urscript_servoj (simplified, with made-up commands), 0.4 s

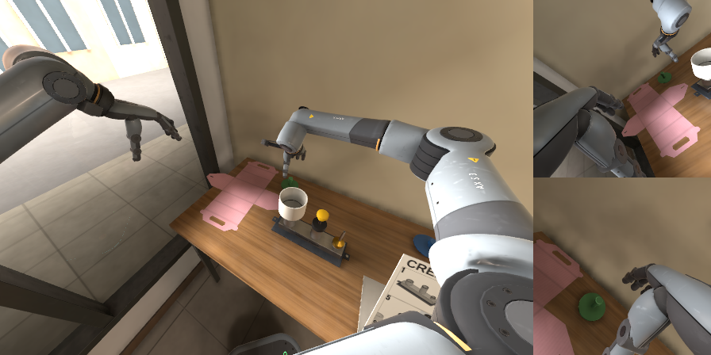R joints 75 61 -76 81 -124 72 -99, 667 -250 1028, 0 0 -100, 80 -60 0, 96, tips 17 -19 118, 30 112 120, 6 113 121, -19 113 118. L joints 62 69 -36 107 91 -74 6, 602 176 1235, 0 0 -100, -71 70 -1, 96, tips 17 13 122, 29 -106 123, 6 -107 125, -18 -107 121. Torso joints 745. Base. Camera 130 -19 1504, 71 -17 -69, -23 -97 0
right: servoj([1.3135, 1.0700, -1.3328, 1.4189, -2.1636, 1.2634, -1.7302])
right: rq_move(0)
right: set_thumb([0.017, -0.019, 0.118])
right: set_index([0.030, 0.112, 0.120])
right: set_middle([0.006, 0.113, 0.121])
right: set_ring([-0.019, 0.113, 0.118])
left: servoj([1.0846, 1.2115, -0.6282, 1.8761, 1.5798, -1.2957, 0.1059])
left: rq_move(0)
left: set_thumb([0.017, 0.013, 0.122])
left: set_index([0.029, -0.106, 0.123])
left: set_middle([0.006, -0.107, 0.125])
left: set_ring([-0.018, -0.107, 0.121])
set_torso([0.745])
set_base([0.000, 0.000, 0.0000])

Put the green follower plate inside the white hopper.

right: servoj([1.2192, 0.8859, -1.3580, 1.0760, -2.1996, 1.0102, -1.8930])
right: set_middle([0.006, 0.113, 0.122])
right: set_ring([-0.018, 0.113, 0.118])
left: servoj([1.0837, 1.2129, -0.6271, 1.8773, 1.5814, -1.2957, 0.1060])
set_base([0.000, 0.000, -0.0001])
